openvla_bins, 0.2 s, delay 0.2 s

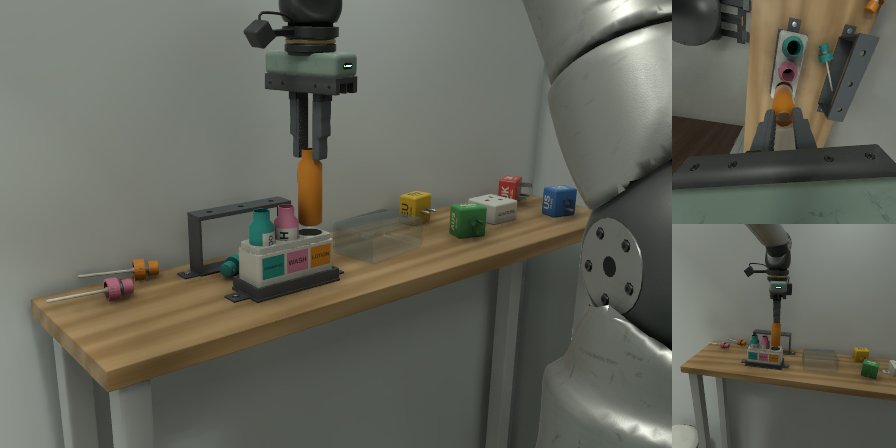R -33 -96 925, -1 96 28, -81 -17 56, 20. Camera 343, 1 -96 -28

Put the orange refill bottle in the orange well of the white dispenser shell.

128 128 128 128 128 128 37
